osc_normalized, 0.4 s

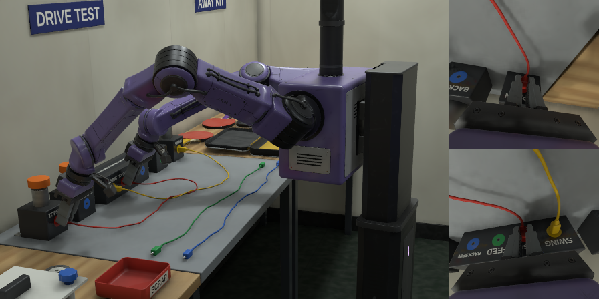R 652 99 50, 46 6 -89, -13 99 0, 14. L 608 435 50, 42 5 -91, -12 99 0, 14. Base. Camera -479 1552 622, 46 -85 -26, -88 -47 -3

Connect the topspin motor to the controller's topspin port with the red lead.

[0.002, -0.001, 0.004, 0.002, -0.004, 0.002, 0.28, -0.005, 0.001, 0.004, 0.000, 0.000, 0.000, 0.28, -0.003, 0.000, 0.000]
